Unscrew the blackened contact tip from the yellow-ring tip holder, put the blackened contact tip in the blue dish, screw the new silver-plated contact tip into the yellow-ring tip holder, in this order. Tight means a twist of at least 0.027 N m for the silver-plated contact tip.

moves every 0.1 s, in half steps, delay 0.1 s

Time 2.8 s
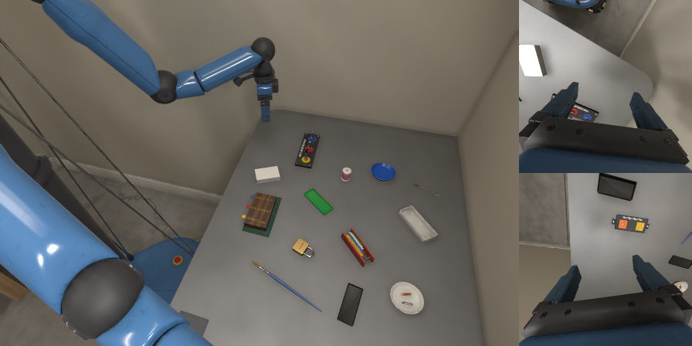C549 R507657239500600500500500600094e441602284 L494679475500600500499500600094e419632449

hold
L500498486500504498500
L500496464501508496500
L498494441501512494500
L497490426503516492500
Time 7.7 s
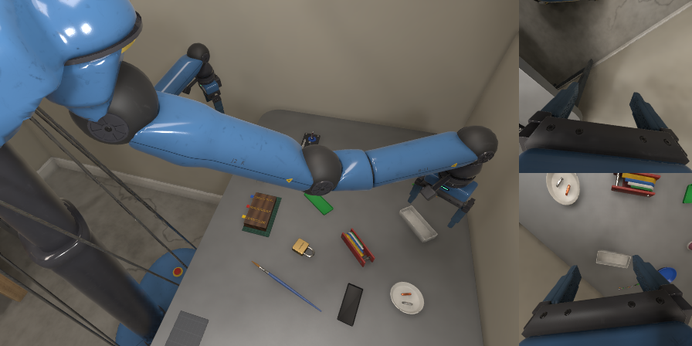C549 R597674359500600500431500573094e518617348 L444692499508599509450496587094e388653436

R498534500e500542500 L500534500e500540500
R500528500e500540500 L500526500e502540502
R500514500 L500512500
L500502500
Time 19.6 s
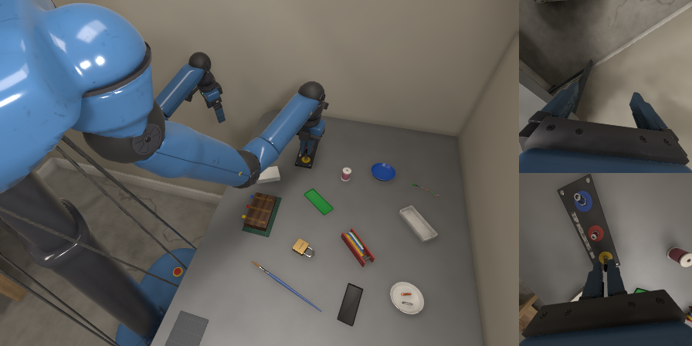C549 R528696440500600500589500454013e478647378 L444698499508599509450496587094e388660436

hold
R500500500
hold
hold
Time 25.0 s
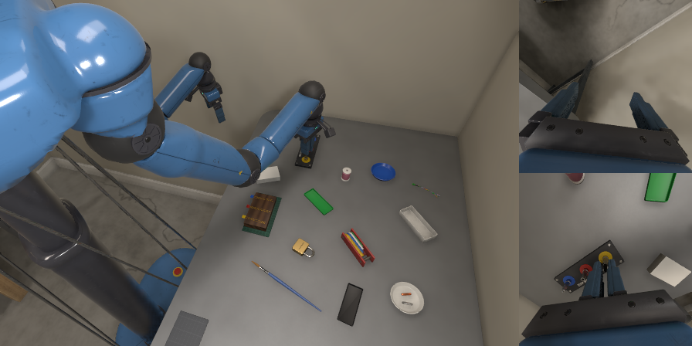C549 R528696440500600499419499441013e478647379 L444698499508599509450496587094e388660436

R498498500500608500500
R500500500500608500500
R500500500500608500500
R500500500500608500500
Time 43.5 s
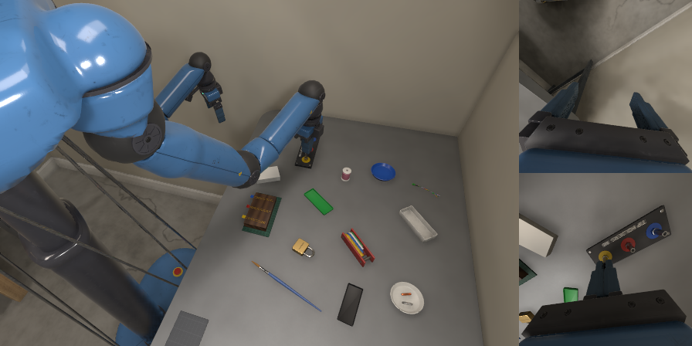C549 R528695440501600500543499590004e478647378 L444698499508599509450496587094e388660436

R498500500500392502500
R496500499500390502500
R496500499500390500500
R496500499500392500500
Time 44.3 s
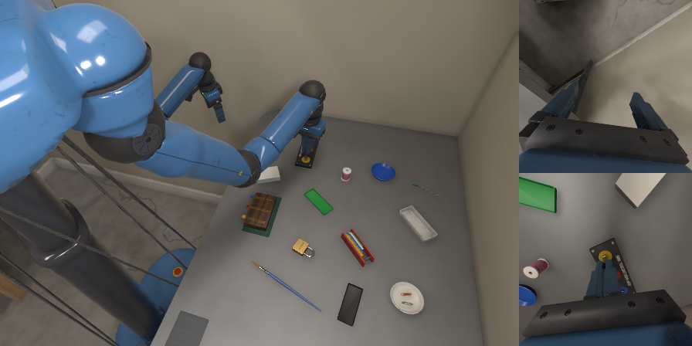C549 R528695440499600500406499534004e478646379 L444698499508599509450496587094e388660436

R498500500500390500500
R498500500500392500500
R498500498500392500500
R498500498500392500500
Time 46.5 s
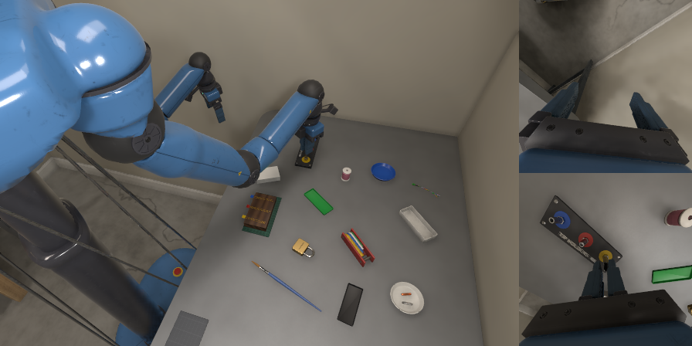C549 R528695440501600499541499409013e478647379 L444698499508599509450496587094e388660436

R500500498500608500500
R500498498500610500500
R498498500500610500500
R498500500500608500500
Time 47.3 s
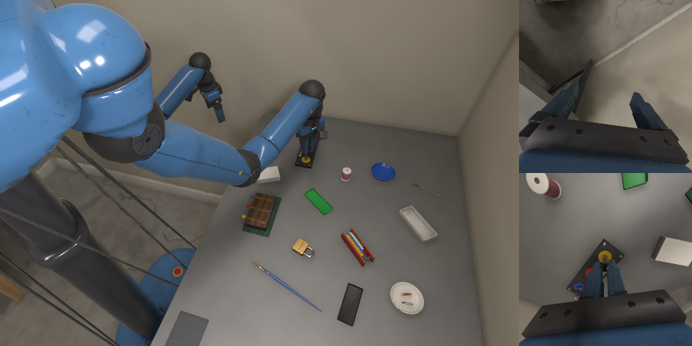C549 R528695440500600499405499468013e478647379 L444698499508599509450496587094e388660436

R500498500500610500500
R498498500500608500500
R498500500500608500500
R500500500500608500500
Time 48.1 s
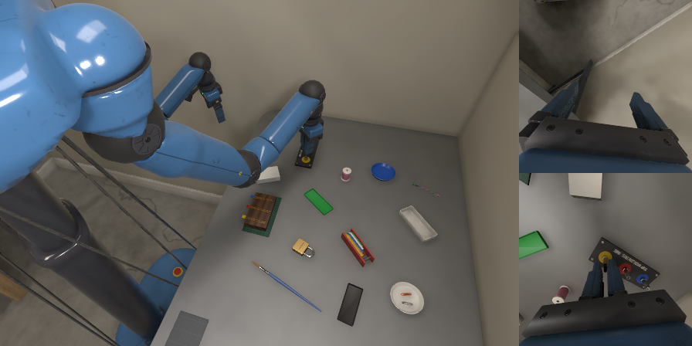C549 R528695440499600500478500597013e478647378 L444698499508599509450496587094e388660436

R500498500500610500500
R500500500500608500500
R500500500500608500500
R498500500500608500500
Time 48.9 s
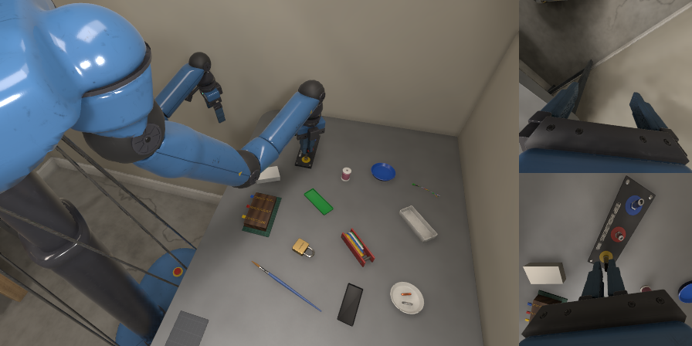C549 R528695440500600500599500512013e478647378 L444698499508599509450496587094e388660436

R500498500500600498500
R500498500500562498500
R500500500500522500500
R500500500
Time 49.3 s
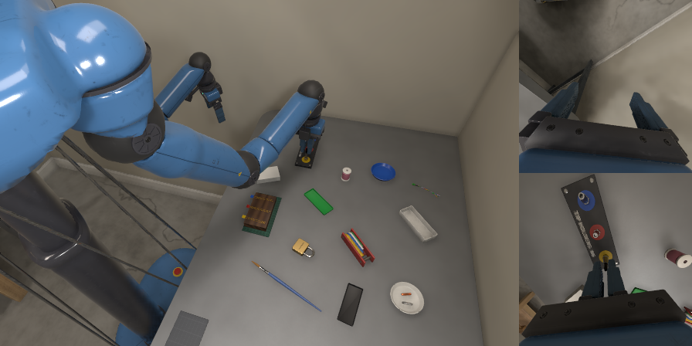C549 R528695440501600500589499455013e477647378 L444698499508599509450496587094e388660436

R500500500500500500487
hold
hold
hold
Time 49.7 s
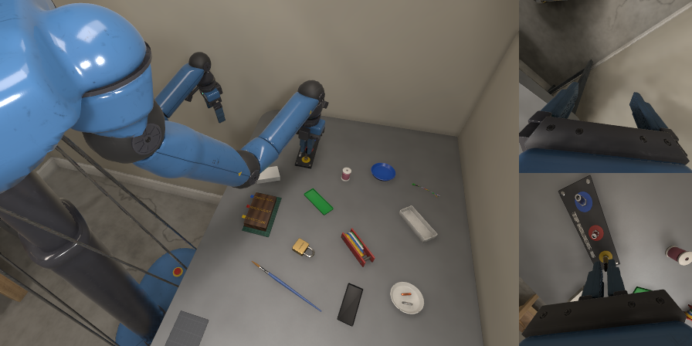C549 R528695440501600500589499454006e478647378 L444698499508599509450496587094e388660436

hold
hold
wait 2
R498498500500452500500
R498498500500406500500
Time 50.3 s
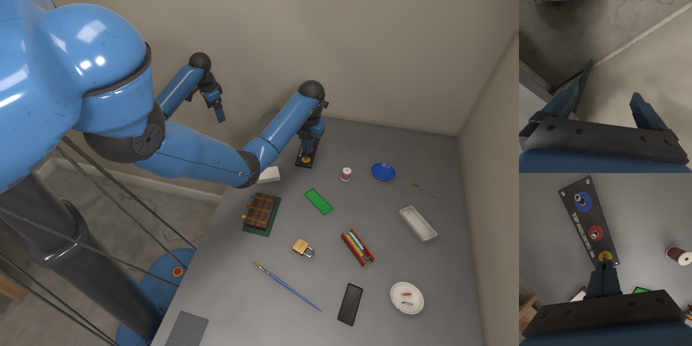C549 R528695440501600500595499468005e478647378 L444698499508599509450496587094e388660436

R498498500500394500500
R498498500500392500500
R498498500500390500500
R498498500500392500500
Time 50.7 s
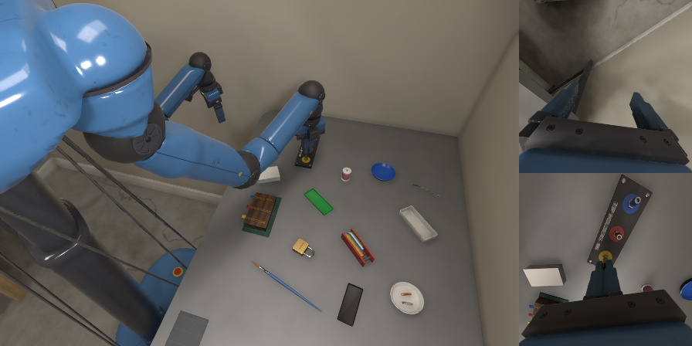C549 R528695440501600501588499548005e478647378 L444698499508599509450496587094e388660436

R498498500500392500500
R498498500500392502500
R498498500500392502500
R498498500500390500500
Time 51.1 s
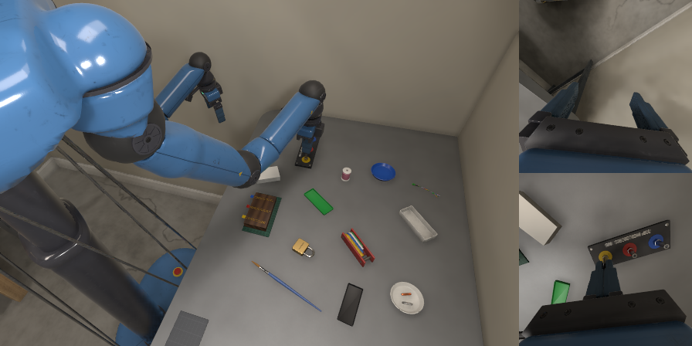C549 R528695440499600501523500597005e478647378 L444698499508599509450496587094e388660436

R498498500500390500500
R498498500500392500500
R498498500500392500500
R498498500500392500500
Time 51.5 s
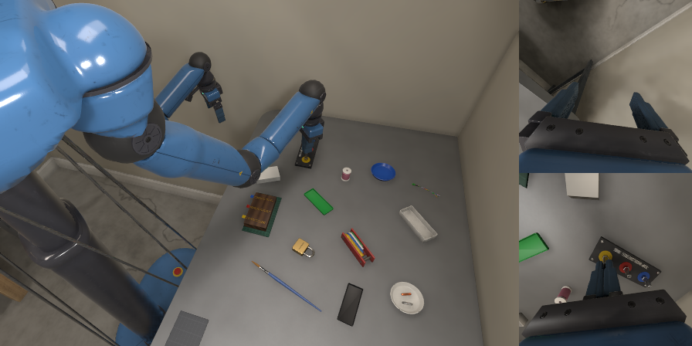C549 R528695440500600500443500582005e478647378 L444698499508599509450496587094e388660436

R498498500500390500500
R498498500500390500500
R498498500500392502500
R498498500500392502500
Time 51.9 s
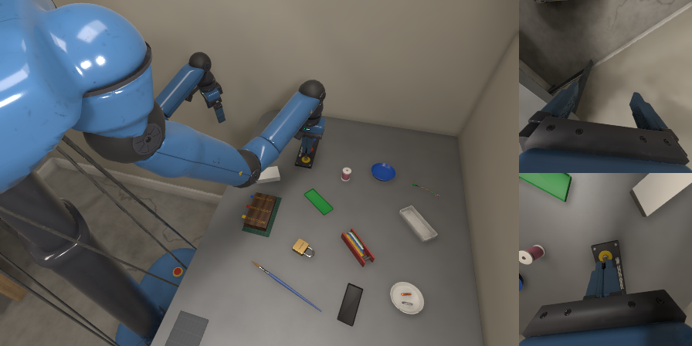C549 R528695440500600500401500513005e478646379 L444698499508599509450496587094e388660436

R498498500500392500500
R498498500500392500500
R498498500500390500500
R498498500500390500500
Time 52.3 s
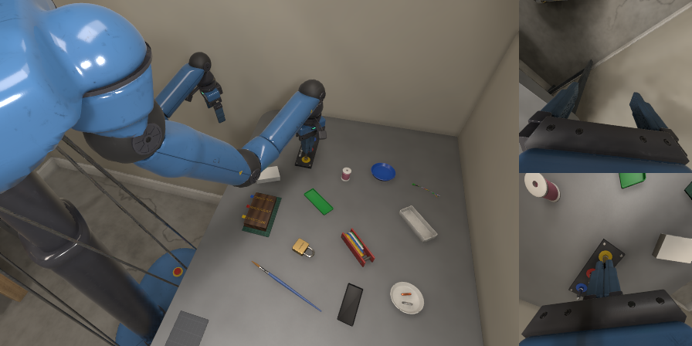C549 R528695440500600499424500435005e478647379 L444698499508599509450496587094e388660436

R498498500500392500500
R498498498500392500500
R498500500500392500500
R500500500500392500500
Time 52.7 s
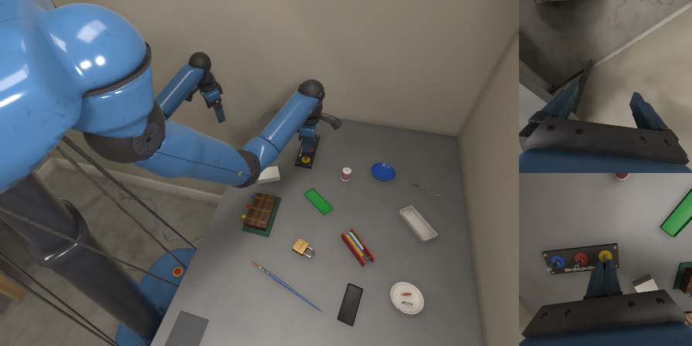C549 R528695440501600500497500400005e478647378 L444698499508599509450496587094e388660436

R500498500500392500500
R498498500500398500500
R498496500500438500500
R500494500500480502500
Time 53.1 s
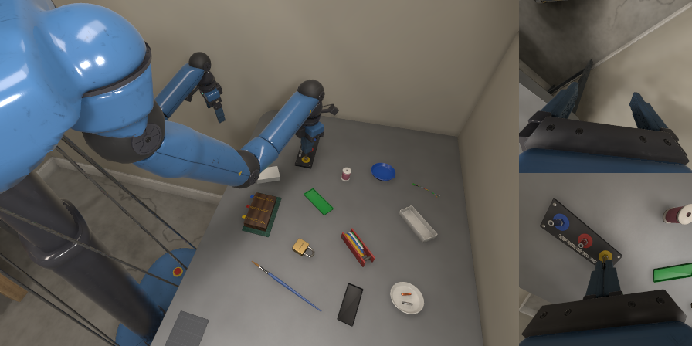C549 R528694440501600500561499421005e477647378 L444698499508599509450496587094e388660436

hold
R500498500500500500500
hold
hold
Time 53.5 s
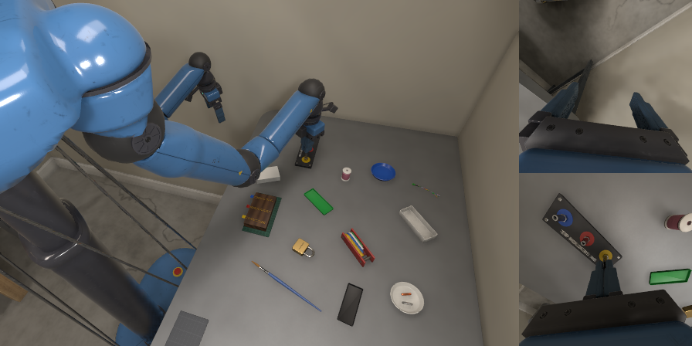C549 R528694440500600500562500422005e478647379 L444698499508599509450496587094e388660436

R500494498
R500484498
R498468500
R498454500
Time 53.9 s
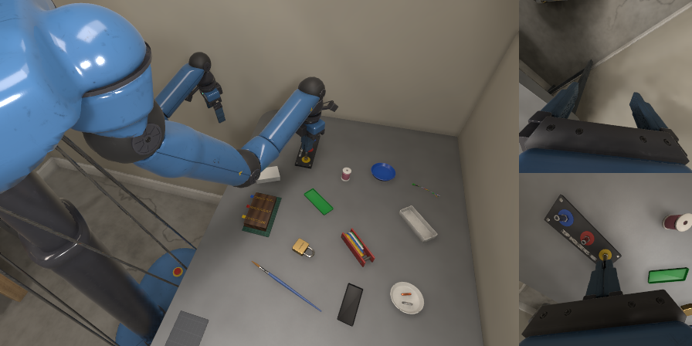C549 R528690440501600500562500421005e478646379 L444698499508599509450496587094e388660436

R500462500
R500478500500506500500
R500492500500538500500
R500498500500574500500
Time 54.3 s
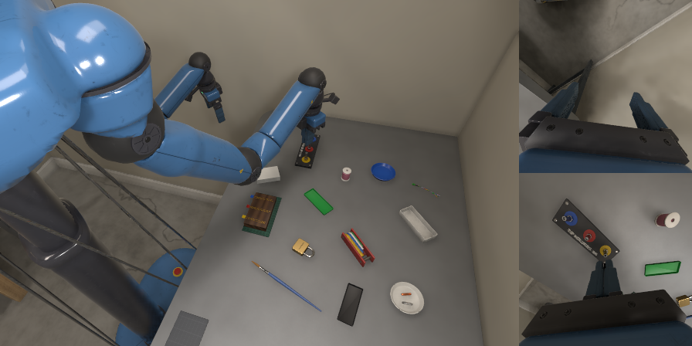C549 R528685440501600500551500414005e479646380 L444698499508599509450496587094e388660436

R500500500500588500500
R500498500500590500500
R500498500500590500500
R500500500500590500500
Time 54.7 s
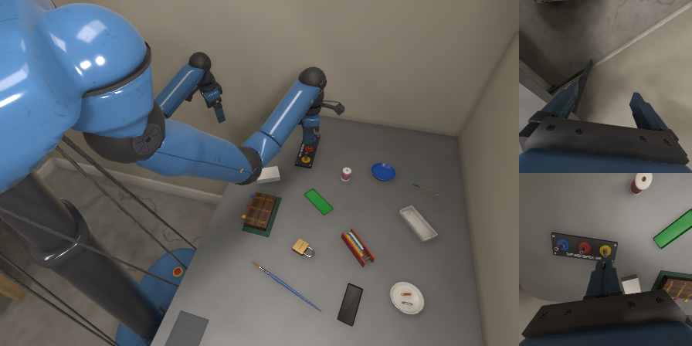C549 R528685440500600500485500401005e479645380 L444698499508599509450496587094e388660436

R500500500500590500500
R498500500500590500500
R498500498500592500500
R500500498500592500500
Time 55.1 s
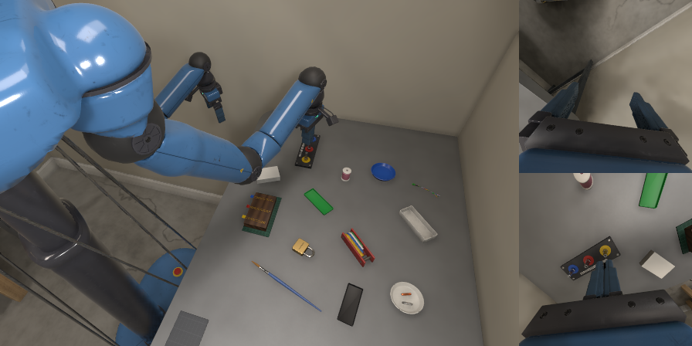C549 R528685440500600500425500434005e479646380 L444698499508599509450496587094e388660436

R500498500500590500500
R500498500500584500500
R502500498500554500500
R509500497502522500500
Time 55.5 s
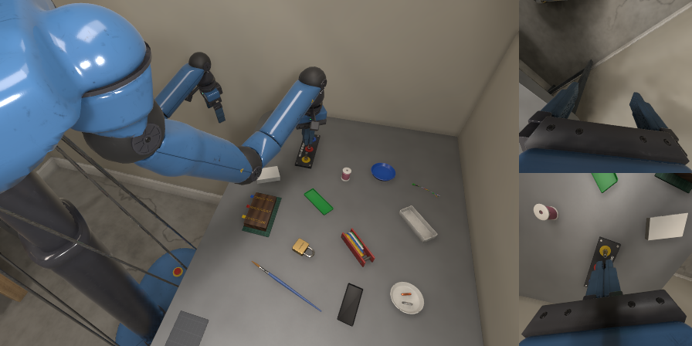C549 R528685440500600499401500486005e479645380 L444698499508599509450496587094e388660436

R530500493503512496500
R551500487506518491500
R568498481510524488500
R579498479511528486500
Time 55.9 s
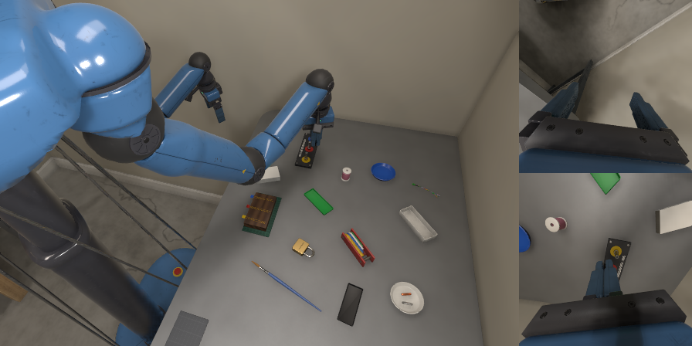C549 R539685437506600504400506500005e482645378 L444698499508599509450496587094e388660436

R585498476513532486500
R589498477515532486500
R587498479515530486500
R585498478515530486500
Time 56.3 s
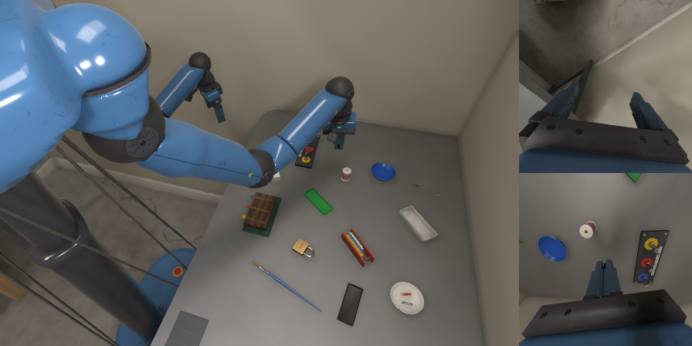C549 R558684432517598511404514524005e488643375 L444698499508599509450496587094e388660436

R583498478515530486500
R583498478516530489500
R585498478518530489500
R583504480520530489500
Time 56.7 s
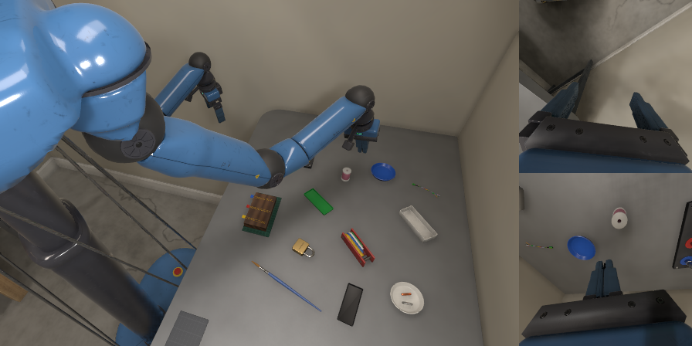C549 R577684427529594517414517548005e495640372 L444698499508599509450496587094e388660436

R570516482520530489500
R557528486520528489500
R542534491518524491500
R530534493515518495500
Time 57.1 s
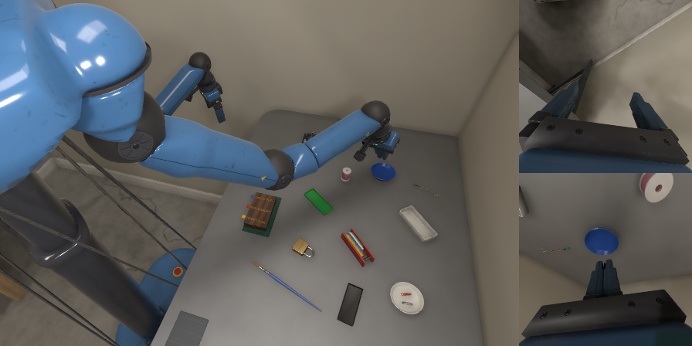C549 R590690424540589523428515567005e498639369 L444698499508599509450496587094e388660436

R517522497509512495500
R506508499505506497500
R500502500
hold
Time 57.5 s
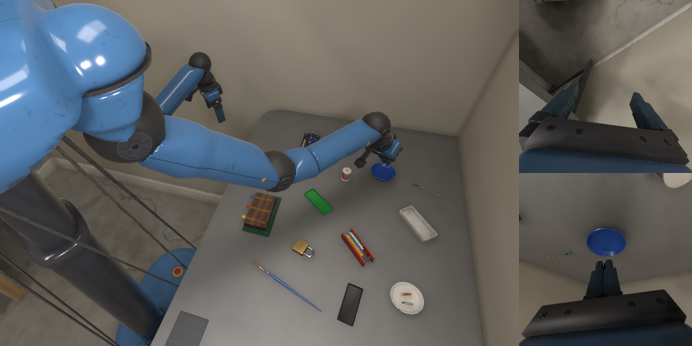C549 R593693423543587525432513572005e498639368 L444698499508599509450496587094e388660436

hold
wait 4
R500502500
R500510500
R498524498
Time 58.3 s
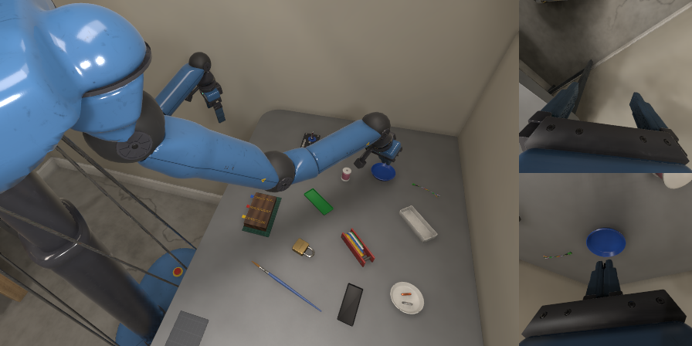C549 R593694423543587525432513572005e498639368 L444698499508599509450496587094e388660436

R497536495
R499536496
R498530498
R500522498
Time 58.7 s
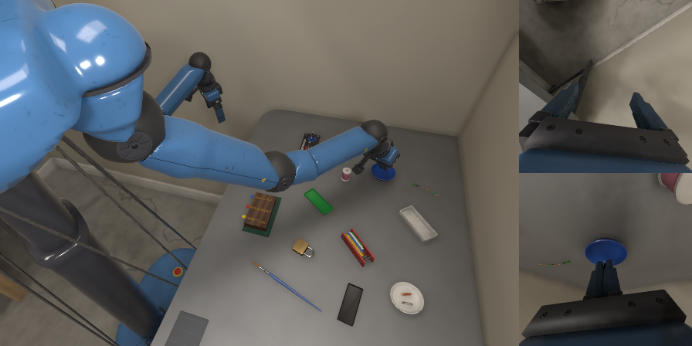C549 R592701423543587525432513572005e499639368 L444698499508599509450496587094e388660436

R500516500
R500508500
R498504500500500500511
hold
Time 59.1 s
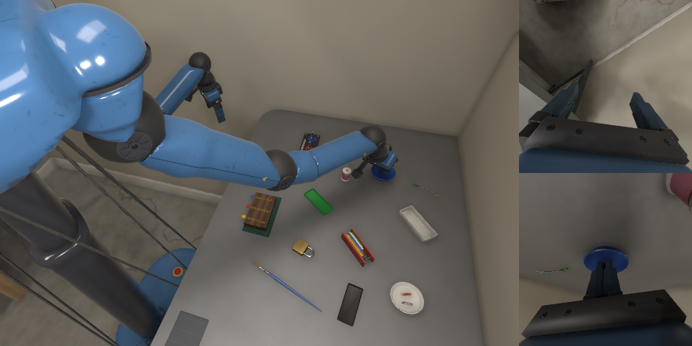C549 R592704423543587525432513572005e499638369 L444698499508599509450496587094e388660436

R500500500
hold
hold
hold
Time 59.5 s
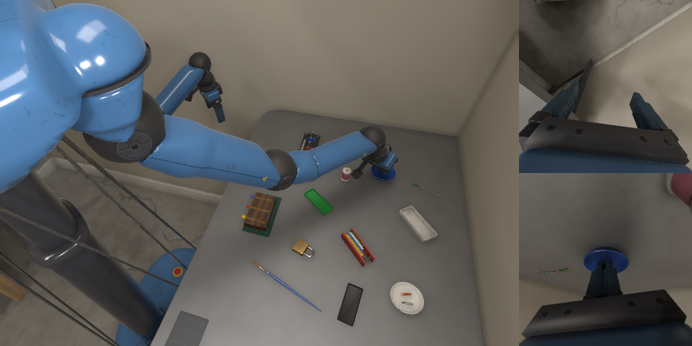C549 R592705423543587525432513572005e499638369 L444698499508599509450496587094e388660436

hold
hold
hold
hold
